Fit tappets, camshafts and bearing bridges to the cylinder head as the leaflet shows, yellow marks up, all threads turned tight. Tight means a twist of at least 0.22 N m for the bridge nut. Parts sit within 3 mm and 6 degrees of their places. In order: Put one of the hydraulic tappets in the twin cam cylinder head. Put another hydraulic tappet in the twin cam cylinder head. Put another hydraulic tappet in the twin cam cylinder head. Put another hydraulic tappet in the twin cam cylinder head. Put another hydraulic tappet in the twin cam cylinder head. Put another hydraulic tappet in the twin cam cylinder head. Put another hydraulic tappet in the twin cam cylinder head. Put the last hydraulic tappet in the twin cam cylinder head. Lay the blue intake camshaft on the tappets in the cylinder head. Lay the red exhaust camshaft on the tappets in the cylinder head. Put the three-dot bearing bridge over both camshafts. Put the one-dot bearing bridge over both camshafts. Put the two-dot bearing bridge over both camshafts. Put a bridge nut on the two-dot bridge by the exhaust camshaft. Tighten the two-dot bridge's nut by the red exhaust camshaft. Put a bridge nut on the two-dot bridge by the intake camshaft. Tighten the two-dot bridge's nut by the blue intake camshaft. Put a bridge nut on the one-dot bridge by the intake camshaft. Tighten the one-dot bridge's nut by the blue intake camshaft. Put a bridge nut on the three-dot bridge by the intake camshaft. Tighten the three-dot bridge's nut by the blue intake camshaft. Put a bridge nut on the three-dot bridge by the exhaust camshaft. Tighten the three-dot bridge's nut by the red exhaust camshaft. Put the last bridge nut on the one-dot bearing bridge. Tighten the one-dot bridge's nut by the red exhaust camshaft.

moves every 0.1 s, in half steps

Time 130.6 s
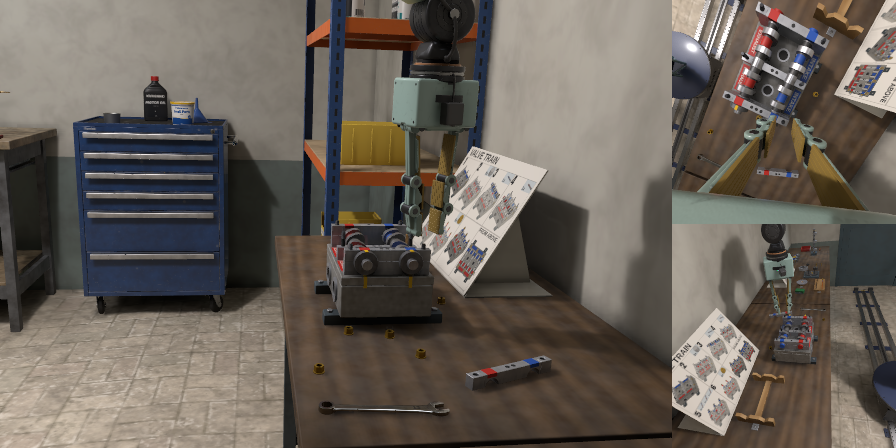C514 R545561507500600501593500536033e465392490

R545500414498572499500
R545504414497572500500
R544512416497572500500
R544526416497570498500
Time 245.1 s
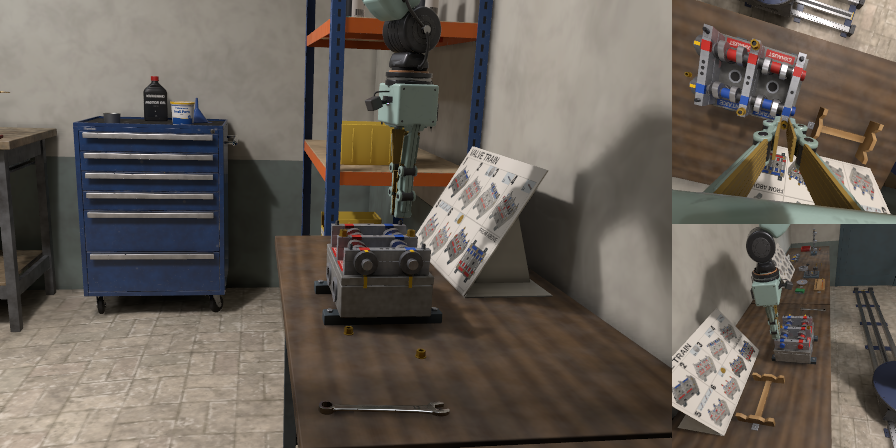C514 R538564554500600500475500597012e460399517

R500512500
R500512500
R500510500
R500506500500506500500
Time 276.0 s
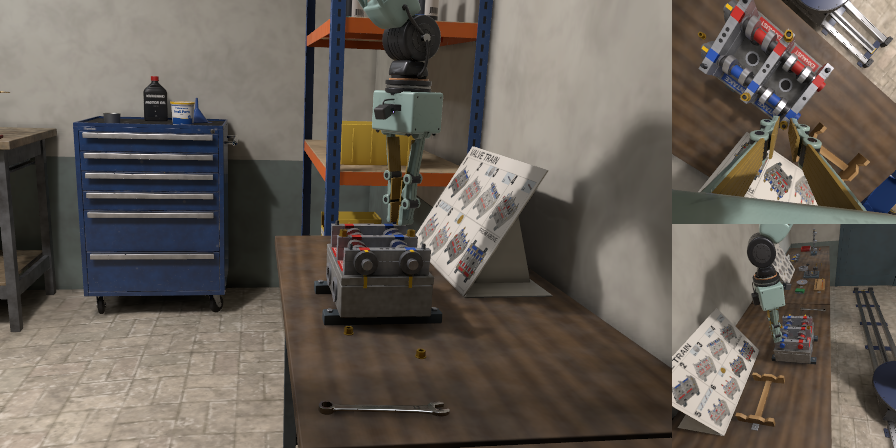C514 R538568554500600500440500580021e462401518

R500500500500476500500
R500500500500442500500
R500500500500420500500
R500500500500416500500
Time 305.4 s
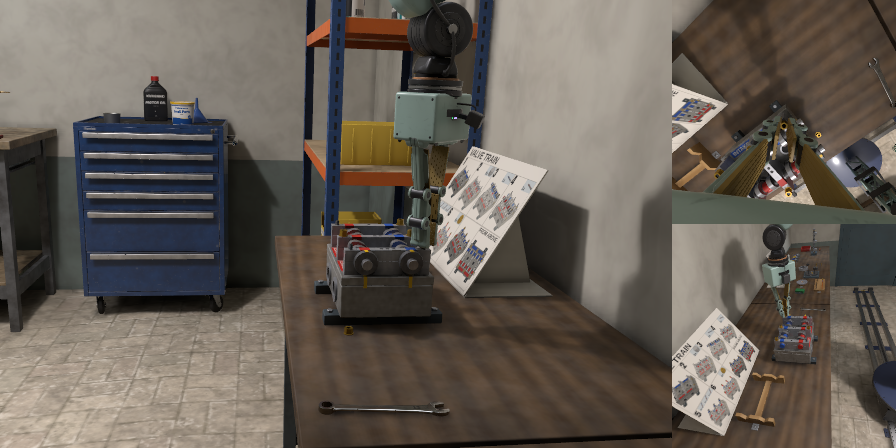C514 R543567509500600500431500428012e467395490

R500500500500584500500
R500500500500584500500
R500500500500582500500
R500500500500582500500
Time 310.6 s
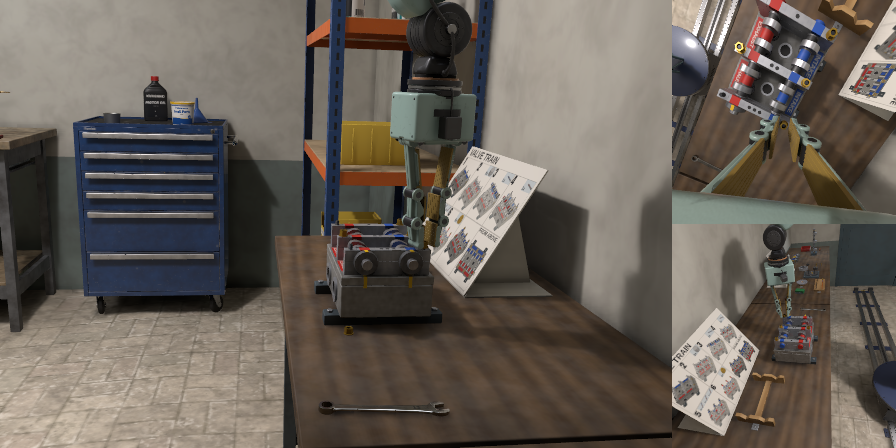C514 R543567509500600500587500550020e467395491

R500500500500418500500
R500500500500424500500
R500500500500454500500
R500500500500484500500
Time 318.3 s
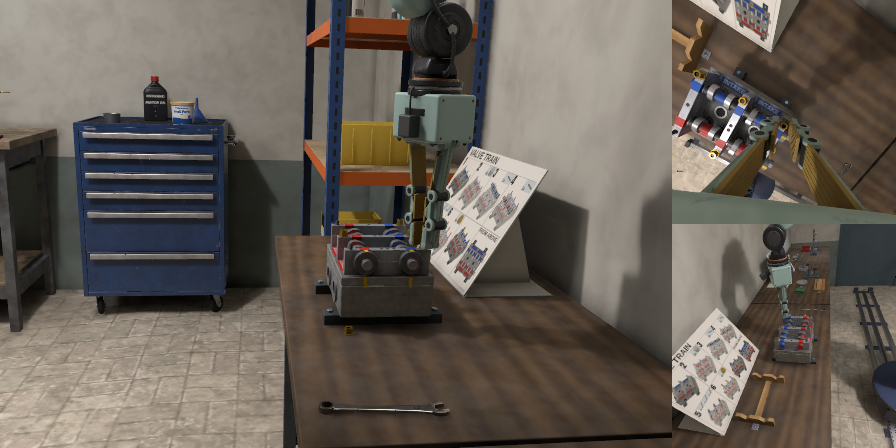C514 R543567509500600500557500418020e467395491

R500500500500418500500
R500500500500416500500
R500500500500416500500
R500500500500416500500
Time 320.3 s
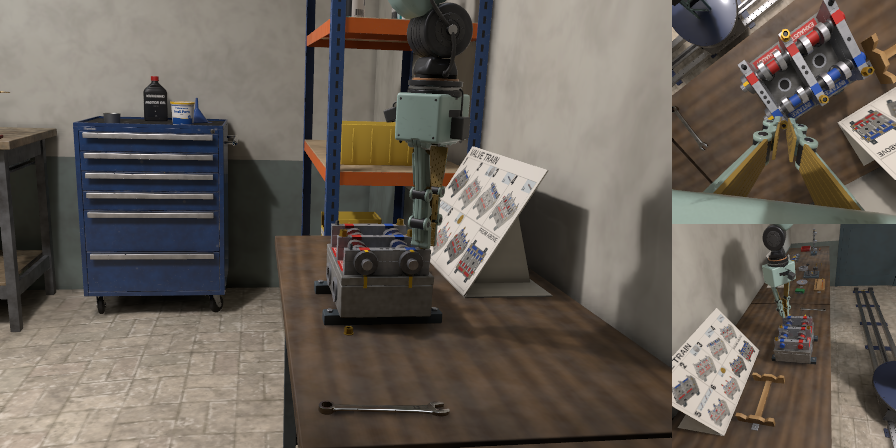C514 R543567509500600500557500582012e467395491

R500500500500506500500
R500500500500534500500
R500500500500566500500
R500500500500582500500
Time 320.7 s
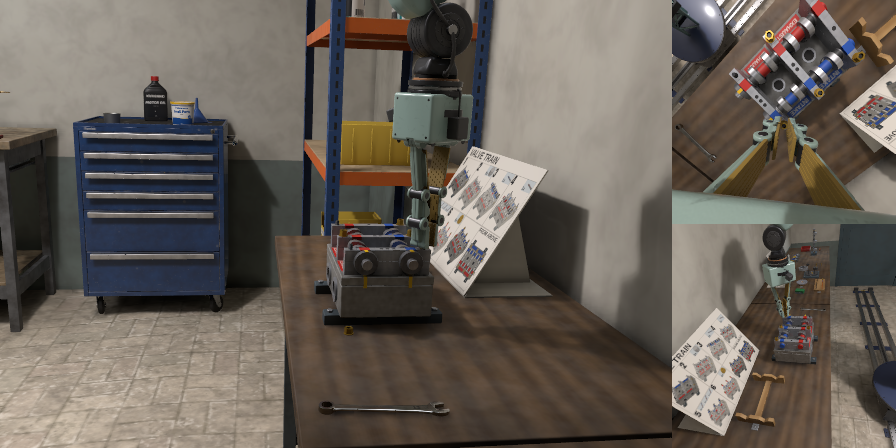C514 R543567509500600500576500565012e467395491

R500500500500582500500
R500500500500582500500
R500500500500584500500
R500500500500584500500
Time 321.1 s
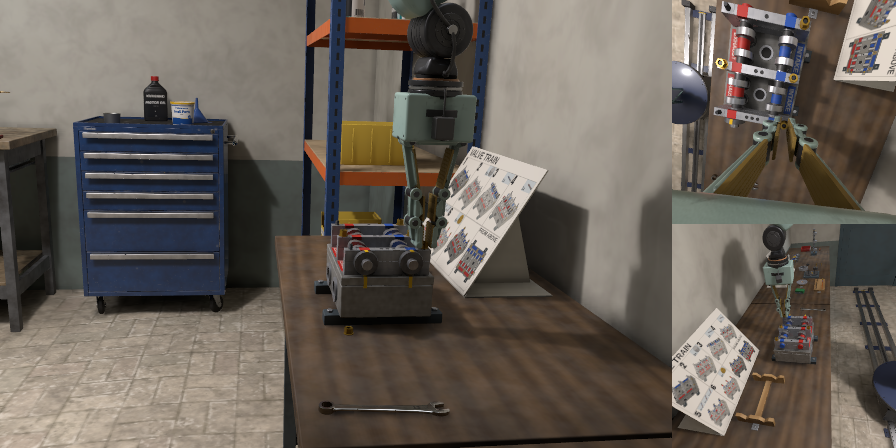C514 R543567509500600500600500510012e467395491

R500500500500584500500
R500500500500584500500
R500500500500584500500
R500500500500582500500
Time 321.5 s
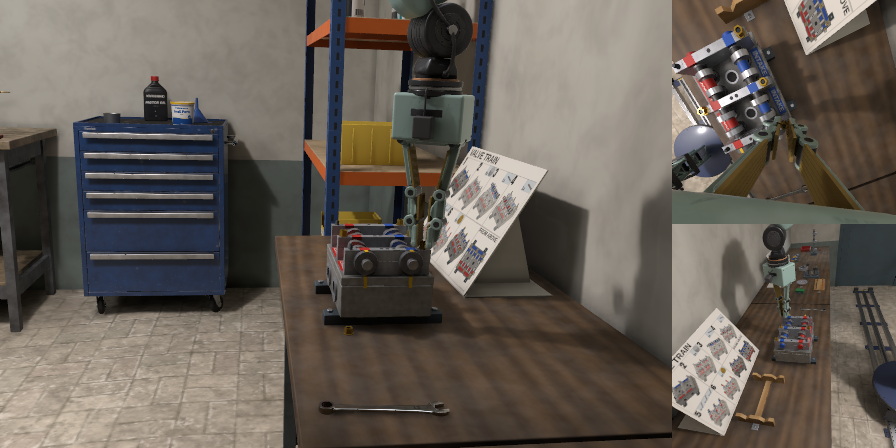C514 R543567509500600500586500450012e467395491

R500500500500582500500
R500500500498584499500
R500500500498584499500
R500500500500582500500
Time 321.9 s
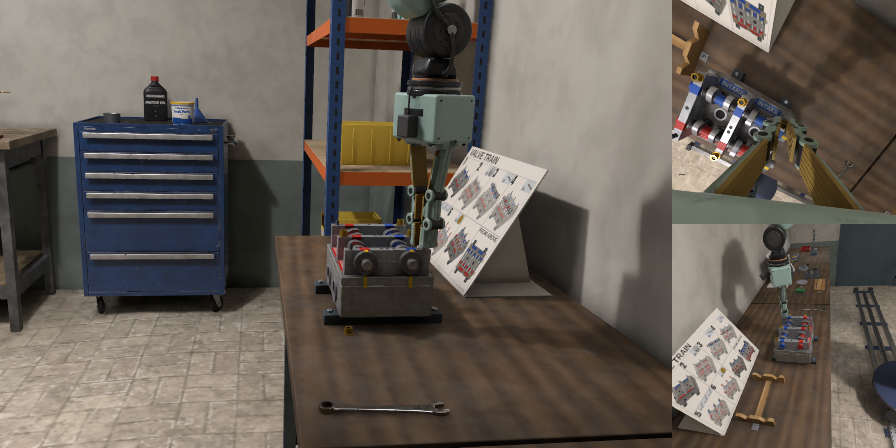C514 R543567509500600499548499412012e467395491

R500500500500582500500
R500500500500584500500
R500500500500584500500
R500500500501584498500
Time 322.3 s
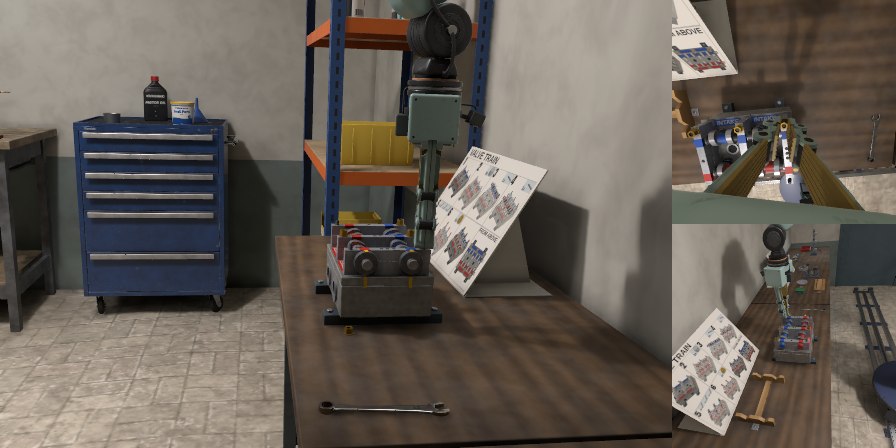C514 R543567509500600499489499401012e467395491

R500500500500584500500
R500500500500584500500
R500500500500582500500
R500500500501582498500
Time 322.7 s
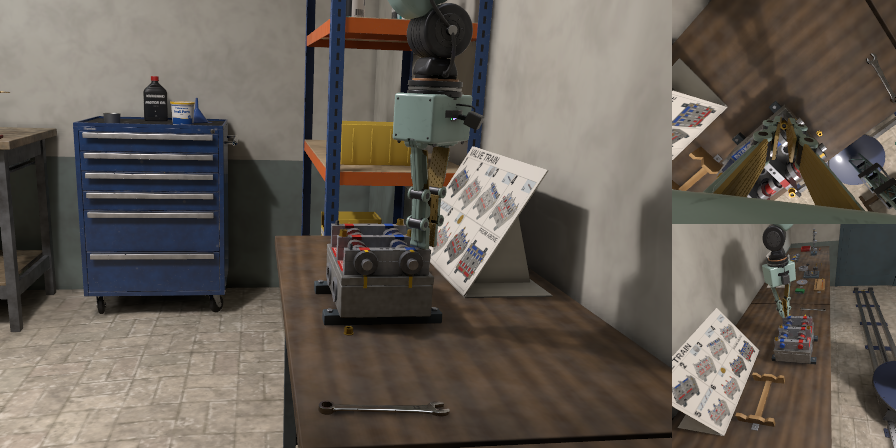C514 R543568509500600500428500431012e467395491

R500500500500584500500
R500500500500584500500
R500500500500582500500
R500500500500584500500
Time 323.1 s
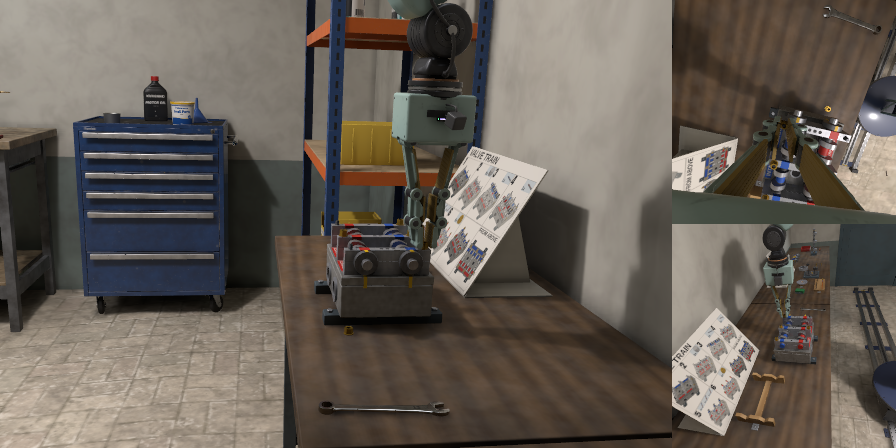C514 R543568509500600500401500486012e467395491

R500500500500584500500
R500500500500584500500
R500500500500584500500
R500500500500582500500
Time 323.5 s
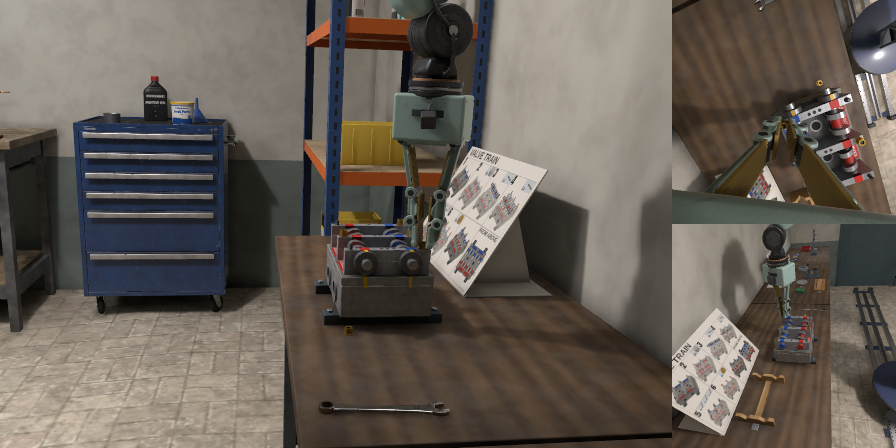C514 R543568509500600500408500539012e467395491

R500500500500582500500
R500500500498584499500
R500500500498574499500
R500500500500542500500
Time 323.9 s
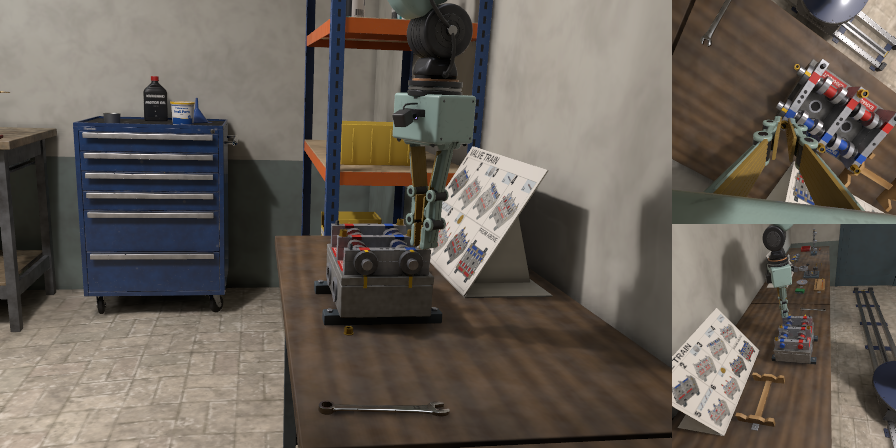C514 R543568509500600499452501588012e467395491

hold
hold
R500500500500500500510
R500500500500500500508
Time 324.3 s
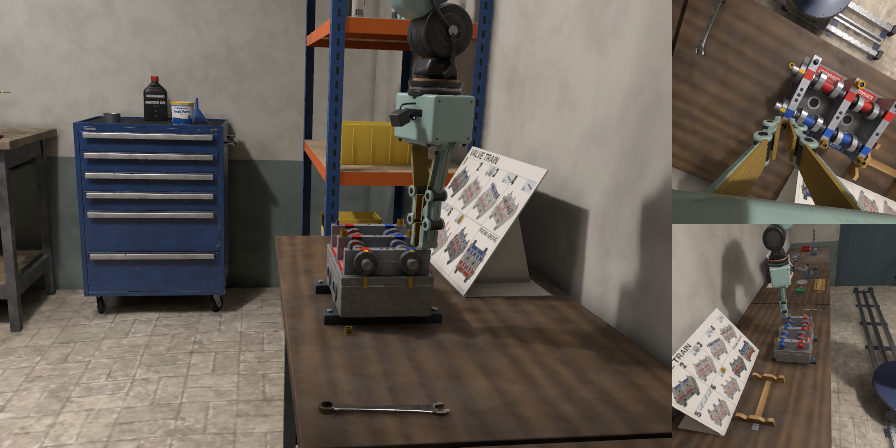C514 R543568509500600500457500590012e467395491

hold
hold
hold
R500500500500476500500
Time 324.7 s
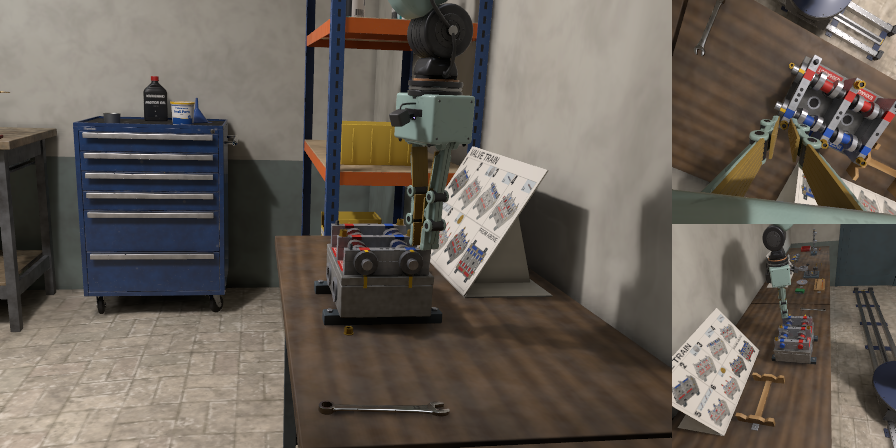C514 R543568509500600500457500590020e467395491

R500500500500442500500
R500500500500420500500
R500500500500416500500
R500500500500416500500
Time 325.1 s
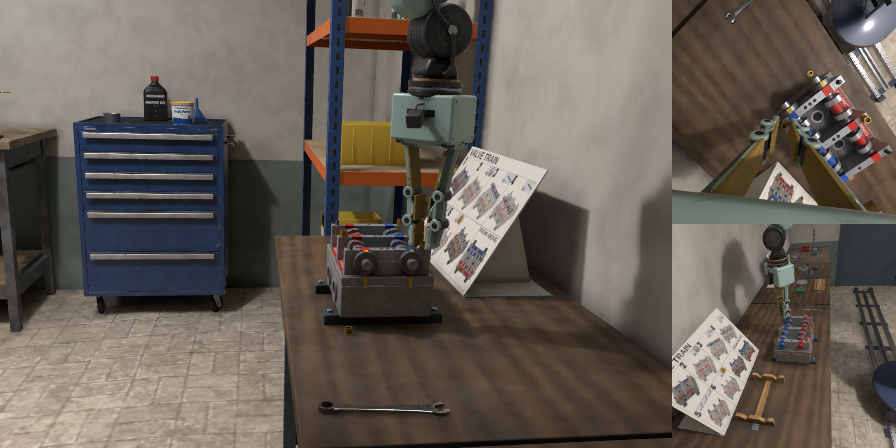C514 R543568509500600500419500558020e467395491

R500500500500416500500
R500500500500416500500
R500500500500418500500
R500500500500418500500
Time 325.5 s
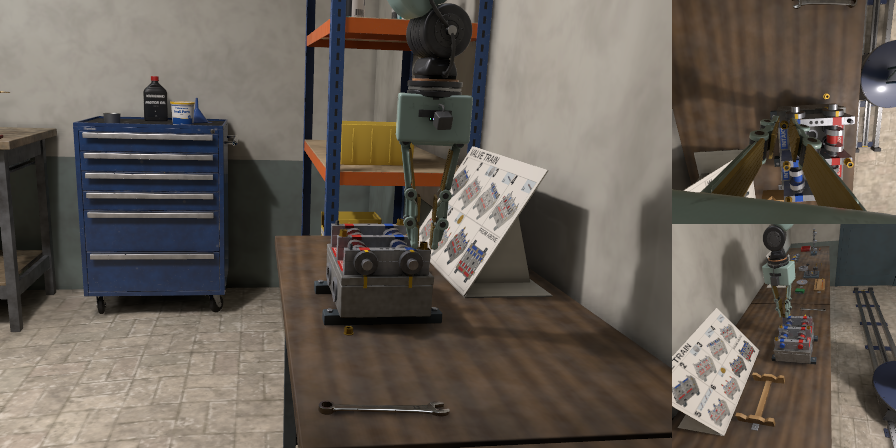C514 R543568509500600500400500508020e467395491

R500500500500416500500
R500500500500416500500
R500500500500416500500
R498500499500416500500
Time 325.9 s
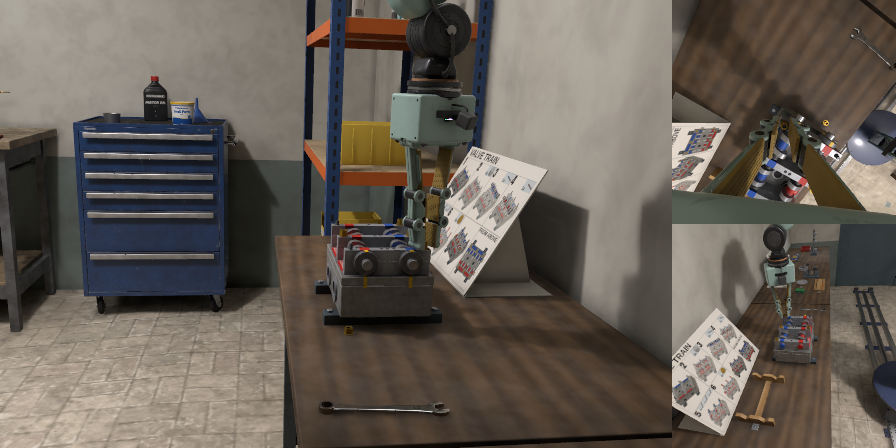C514 R544568509500600500414500448020e467395491

R498500499499416502500
R500500500499418502500
R502500501500418500500
R500500500500416500500
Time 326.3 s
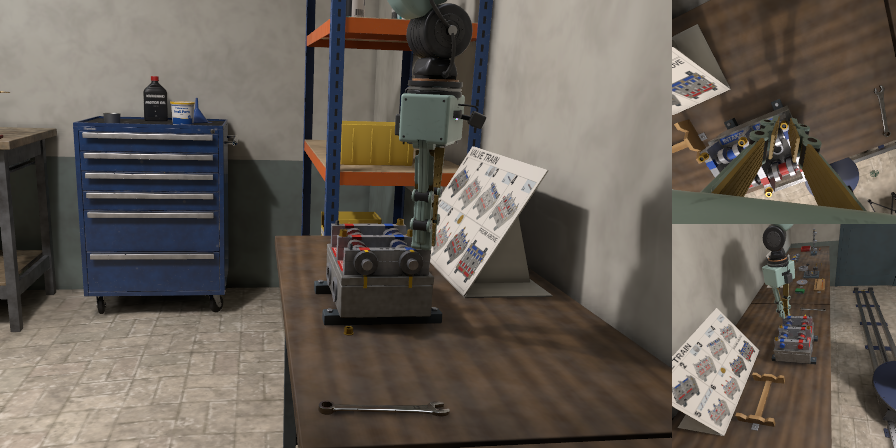C514 R543568509500600500467500406020e467395491

R500500500500416500500
R500502500500416500500
R500500500500416500500
R500500500500416500500
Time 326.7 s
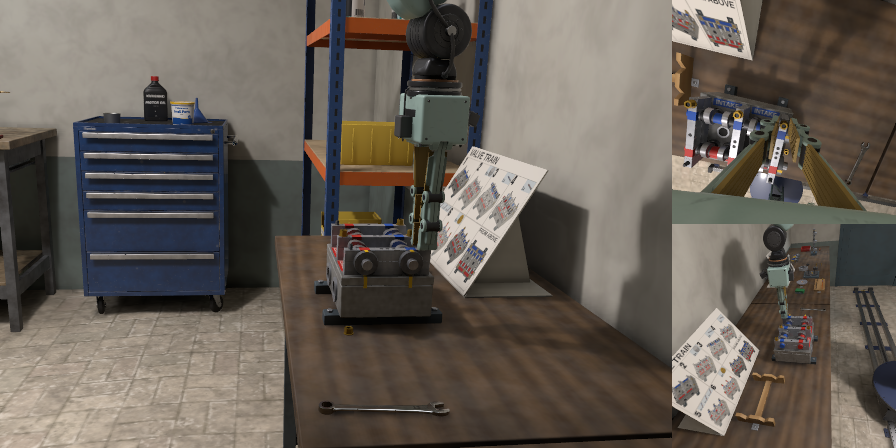C514 R543568509500600500529500404020e467395491

R500500500500418500500
R500500500500416500500
R500500500500416500500
R500500500500416500500
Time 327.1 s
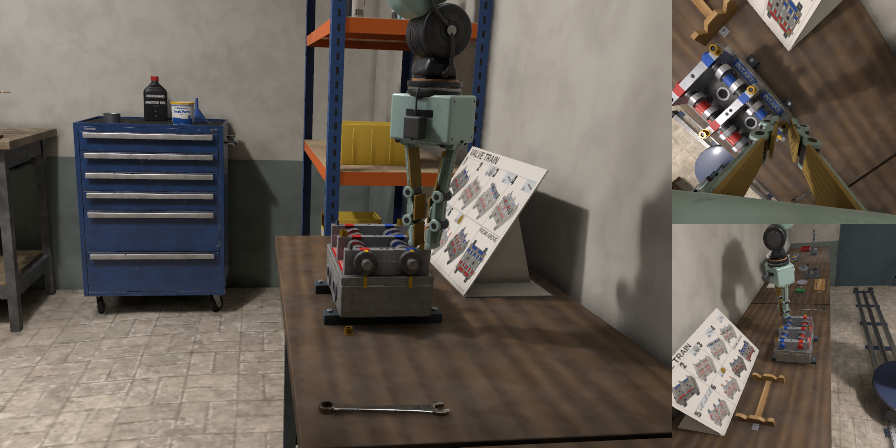C514 R543568509500600500579500439020e467395491

R500500500499418502500
R500500500500418500500
R499500502500442500500
R500500500500474500500
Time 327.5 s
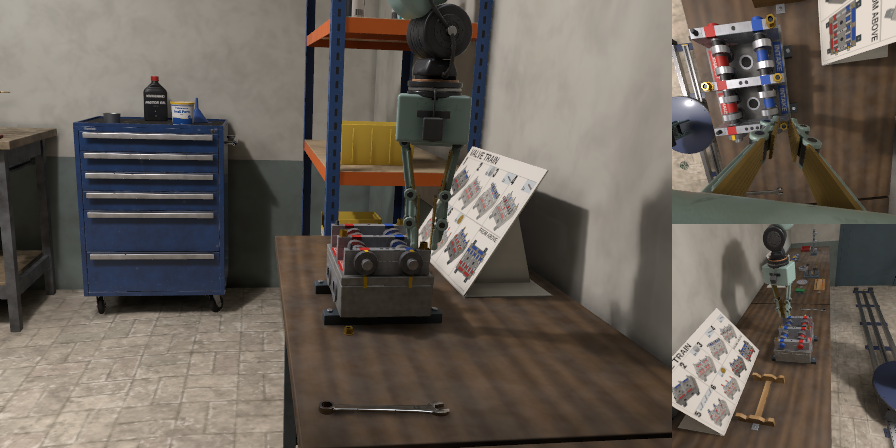C514 R543568509500600500599500489020e467395491

hold
R500500500500500500480
hold
hold
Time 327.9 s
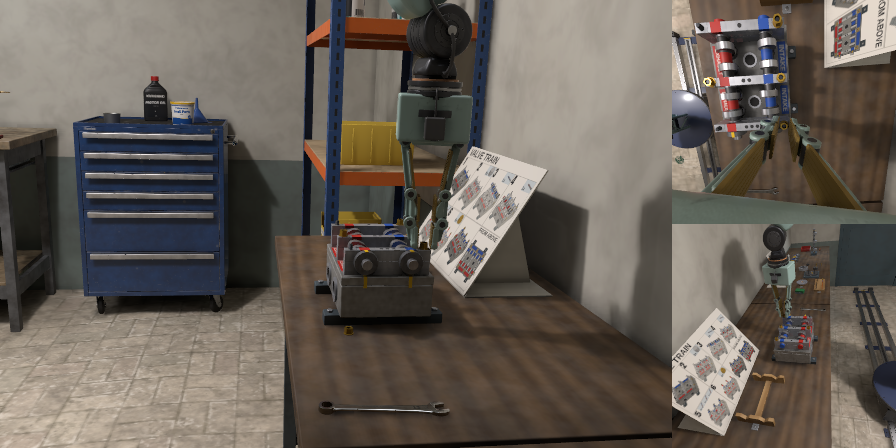C514 R543568509500600500600500492017e467395491

hold
hold
hold
R500502500500502500500
R500502500500524500500
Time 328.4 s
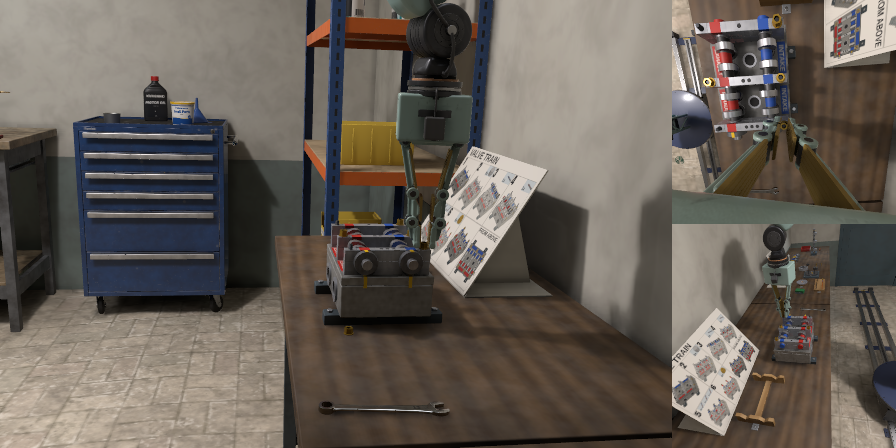C514 R543568509500600500600500491012e467395491

R500502500500556500500
R500502500500576500500
R500502500500582500500
R500502500500582500500
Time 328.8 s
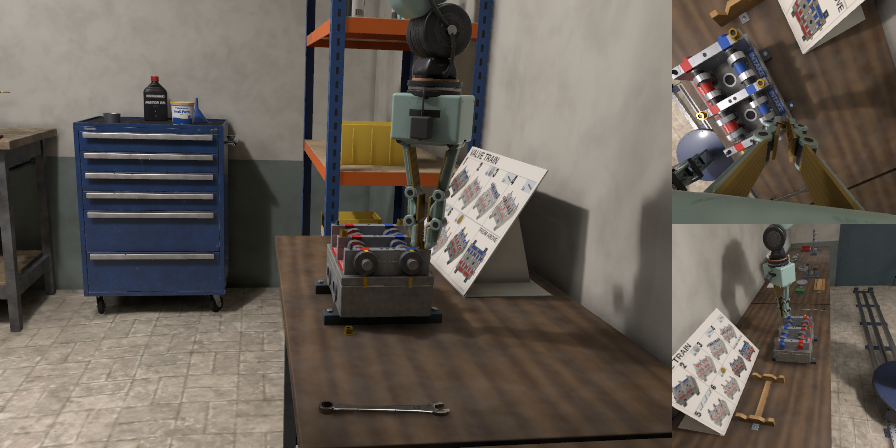C514 R543568509500600500584500446012e467395491

R500502500500582500500
R500502500500582500500
R500502500500582500500
R500502500500582500500
